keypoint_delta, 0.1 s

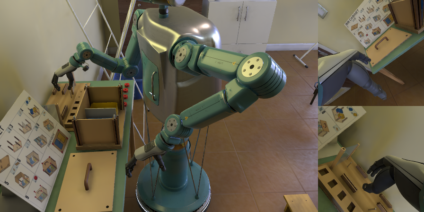R -486 701 1176, -14 99 -2, -95 -14 -26, 33, tips 15 23 124, 24 71 126, 6 72 125. L -46 715 640, 0 100 -1, 99 0 12, 96, tips 15 12 123, 21 -106 124, 4 -106 125. Base. Camera 1597, 0 57 82, 100 1 0

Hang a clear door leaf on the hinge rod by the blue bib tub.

R493492490490499496511501486t500504500i500496500m500497500 L500500500
